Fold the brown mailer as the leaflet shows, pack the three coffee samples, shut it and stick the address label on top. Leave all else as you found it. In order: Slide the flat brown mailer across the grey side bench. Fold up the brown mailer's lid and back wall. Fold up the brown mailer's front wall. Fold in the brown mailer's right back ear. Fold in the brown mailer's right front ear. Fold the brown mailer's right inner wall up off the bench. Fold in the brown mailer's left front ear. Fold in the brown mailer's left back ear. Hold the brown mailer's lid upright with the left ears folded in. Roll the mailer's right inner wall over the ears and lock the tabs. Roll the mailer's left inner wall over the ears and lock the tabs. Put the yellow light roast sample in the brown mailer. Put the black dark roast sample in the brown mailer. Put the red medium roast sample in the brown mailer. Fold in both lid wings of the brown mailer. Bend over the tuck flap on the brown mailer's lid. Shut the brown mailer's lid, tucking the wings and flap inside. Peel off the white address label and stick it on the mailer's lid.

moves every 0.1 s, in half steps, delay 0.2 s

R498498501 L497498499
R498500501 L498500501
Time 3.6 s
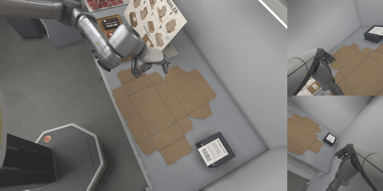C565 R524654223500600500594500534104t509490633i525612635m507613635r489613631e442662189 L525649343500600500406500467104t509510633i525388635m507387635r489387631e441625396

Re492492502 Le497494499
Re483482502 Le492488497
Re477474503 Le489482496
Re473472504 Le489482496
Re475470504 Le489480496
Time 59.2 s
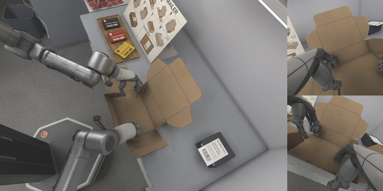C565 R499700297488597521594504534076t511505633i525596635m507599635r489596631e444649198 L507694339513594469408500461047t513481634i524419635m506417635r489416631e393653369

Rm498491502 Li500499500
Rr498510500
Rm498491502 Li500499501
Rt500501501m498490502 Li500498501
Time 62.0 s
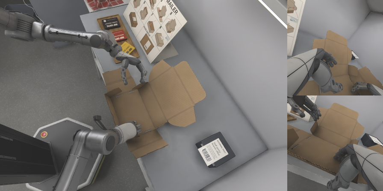C565 R499700298488597521594504534075t511505634i525596635m507597635r488598631e444649198 L509675348518539410403490476064t512489634i525409635m506409635r489409631e388646389

Rr500504501 L507520496483486475500
L507518496484488477500r499499500
Rr500503500 L504512498490492485500
hold
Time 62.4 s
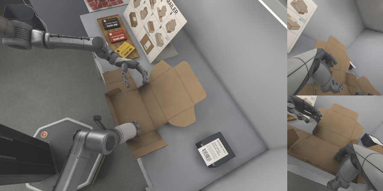C565 R499700298489597521594504534075t511505634i525596635m507597635r488598632e444649198 L511678347534522408406504467064t512489634i525409635m506409635r489409631e385650381

hold
hold
Lr499501500
R490530494497500517500 L502498499
R493526495494500523500r501503501 L509484504
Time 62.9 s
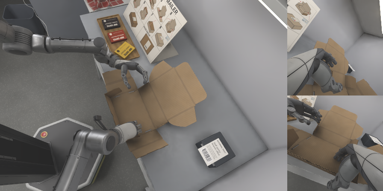C565 R500700298488597521594504534075t511505634i525596635m507597635r488597631e444649198 L512679347537517409407508464064t512489634i525409635m506409635r489407631e386652376

R495524498489500532500 L516474510
R496522497488500535500 L521482510
R495522498488500535500 L521498507r501500500
R496520500489500537500m499497501 L517518503
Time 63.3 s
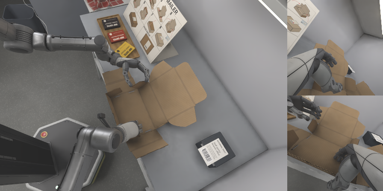C565 R500699298480596517593513534072t511505634i525596635m506592635r489597631e449648199 L514675349537518409407507464064t512489634i525409635m506409635r488408631e387651378

R496518502489500537500m500502500r498503502 L512528501
R498518501489500537500m500506500 L507522501500500500500
R496518502490500534500t500501499m501509499r497503503
R491520500495500525500m501509499r497504503
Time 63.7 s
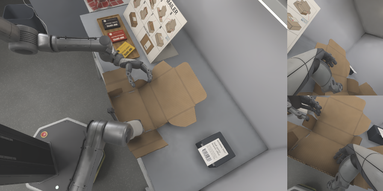C565 R501697298464593510590531532070t511505634i525596635m505586636r490597630e458647203 L517679349536517408407507464064t512489634i525409635m506409635r489408631e392651376

Rt500502500m501508500r497505503
Rm501507500r497506503
Rm501507500
R487524496r496506503
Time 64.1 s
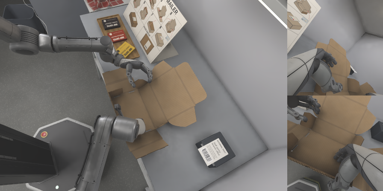C565 R502697298457590507587539531073t511506633i525596635m506594635r490596631e464646206 L517680349536517408407507464064t512489634i525409635m506409635r489408631e392651376

hold
Rm501505501 Li499493500
Li500484498
Rr496507502 Li500484498
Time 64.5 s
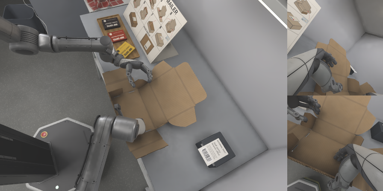C565 R502696299458590507587539531074t511506634i525596635m507597635r489596632e464646206 L517680350536517408407507464064t512489634i525409635m506409635r489408631e392651376

Li501484497
Rt500500501m500503501 Li501485496
Rr495507501 Li501487496
Rr495508501 Li501490497
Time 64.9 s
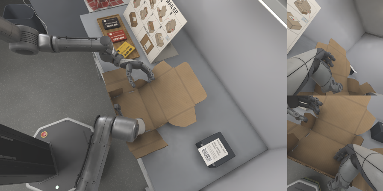C565 R502696298458590507587538531074t511506634i525596635m507597635r489596632e464646206 L517680350536517408407507464074t512489634i525388633m506409635r489408631e392651376

Rt500501500 Li500494498
Li500494498
Li500494498
Rt500502500r495509500 Li501495497
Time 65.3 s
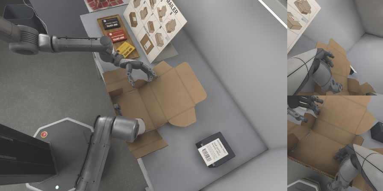C565 R502696299458590507587539531076t511505634i525596635m506597635r489596632e464646206 L517680350536517408407507464081t512489634i526374628m506409635r489408631e392651376

Li501496498
Rt500502499
Rm501502501
hold
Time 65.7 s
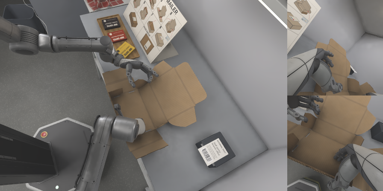C565 R502696299457590507587539531075t511505634i525596635m506597635r489596631e464646206 L517680350536517408407507464084t512489634i527368625m506409635r489408631e392651376

L499498498
Rr495509501
Rm500502502 L499500498
Rt500500501r496510501
hold
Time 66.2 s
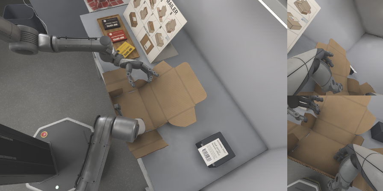C565 R502696299457590507587539531075t511505634i525596635m507597635r488596631e464646206 L517680349536517408407507464085t512489634i527367625m506409635r489408631e392651376

L499502498
L495512498
L490520498
Rr496511500 L487518496
L482514491
L476500487
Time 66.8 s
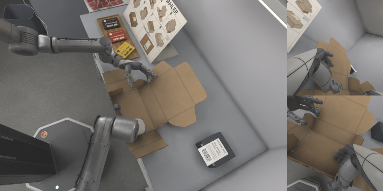C565 R502696299457590507587539531075t511505634i525596635m507597635r488596631e464646206 L516682349536517408407507464085t512489634i527367625m506409635r489408631e392651375

L470488484
L465486479498502501500
L463490476e462500504
Rm500501502r496511500 L462496474501500497500e460502496
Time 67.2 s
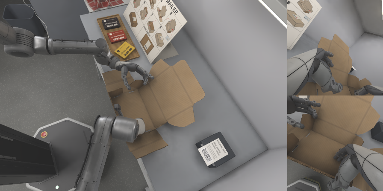C565 R502696299457590507587539531075t511505634i525596635m507597635r488596631e464646206 L511682347536518409407508464085t512489634i527367625m506409635r490406631e386652374

L460502473502500495500
Rt500502500r496512500 L460508473503500492500
L463514476502502490500i499497498
L474518484502502490500i498494496
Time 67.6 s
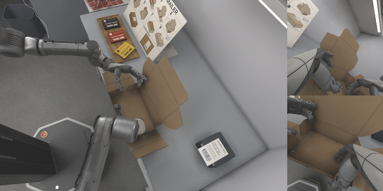C565 R502696299457590507587539531075t511505634i525596635m507597635r488597631e464646206 L502681342537518409407512465084t512489634i527368625m506409635r490405631e375654371

L489518492501500493500
L496516497i498494496
L499514498i498495496
Rm499502501 Lt500502500i499495496
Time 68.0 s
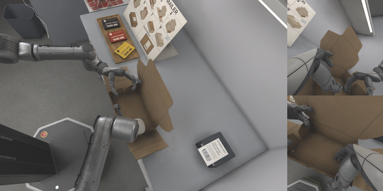C565 R502696299457590507587539531074t511506634i525596635m507596636r488597631e464646207 L498683339538517409408520465086t512489634i527365623m506409635r491405631e374655365

Rt500499500 Li499494496
hold
Rr497511500 Lt500504500i500496497
R488526495499500512500 Lt500504500i500502501
